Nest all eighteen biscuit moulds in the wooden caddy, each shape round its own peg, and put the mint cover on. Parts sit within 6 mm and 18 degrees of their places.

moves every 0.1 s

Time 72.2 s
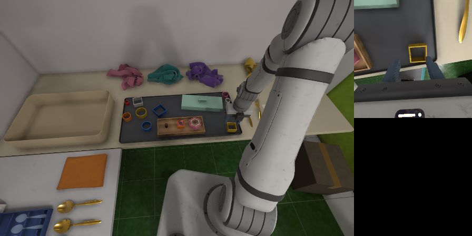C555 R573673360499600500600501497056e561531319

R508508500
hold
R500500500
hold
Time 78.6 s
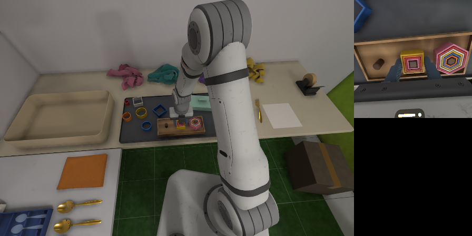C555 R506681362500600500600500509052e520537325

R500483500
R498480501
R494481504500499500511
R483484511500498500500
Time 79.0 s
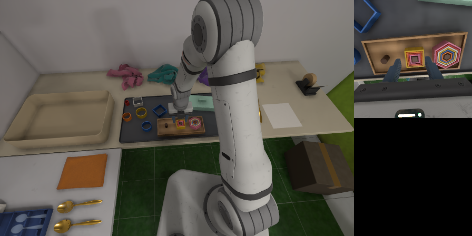C555 R504673363500600500600500510052e521533320

R472487518500498500500
R463491525500497500500
R458494528500496500500
R456496529500496500500
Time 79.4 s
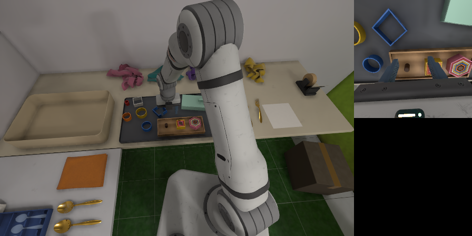C555 R488669374500600500599500514063e515536321

R456497529500497500500
R456498529500497500500
R456499529500496501500
R455501530500496501500
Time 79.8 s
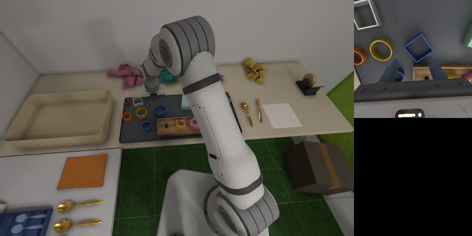C555 R472669385500600500598500519063e506545326

R456502530500496500500
R456504529501496500500
R457505528501496501500
R459508527500497501500
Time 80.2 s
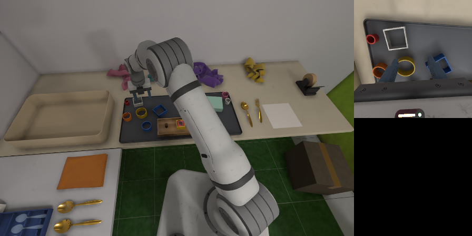C555 R451671398500600500597500525063e496559332

R464511525500497500500
R474512517
R485511510501499501500
R494507504
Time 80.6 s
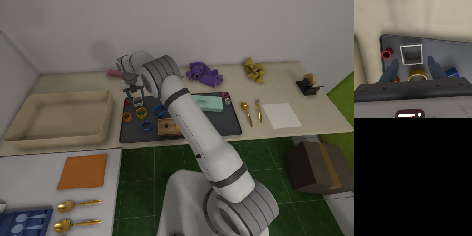C555 R441676405500600500596500527063e490574337

hold
R500500500
hold
hold
R500500500
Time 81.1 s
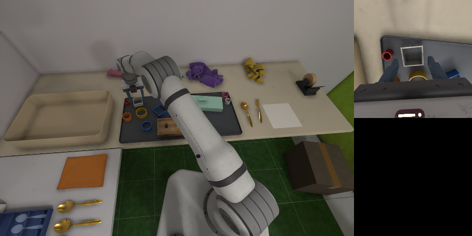C555 R441676405500600500596500527063e490575337

R500502500
R500507500500499500500
R500513500
R499518500
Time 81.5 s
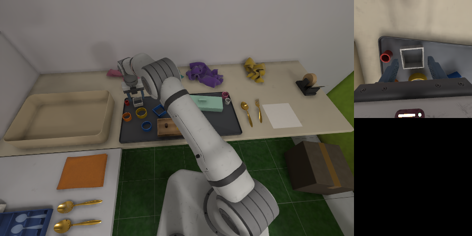C555 R441679405500600500596500528063e489576337

R499518500
R500515500
R500508500
R500503500
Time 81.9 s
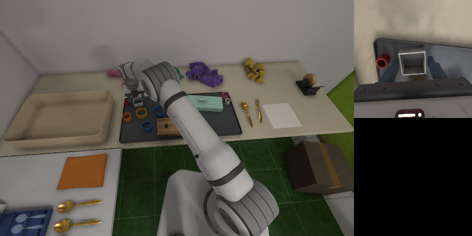C555 R441685405500600500596500528063e489580338

hold
R500500500500500500479
hold
hold
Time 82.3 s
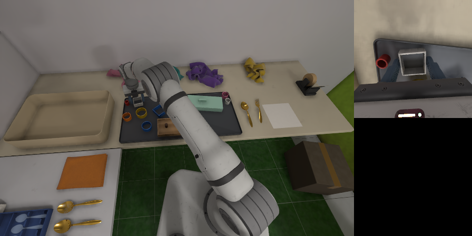C555 R441685405500600500596500528058e489581338

hold
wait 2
R501498500
R503492498
R507485495
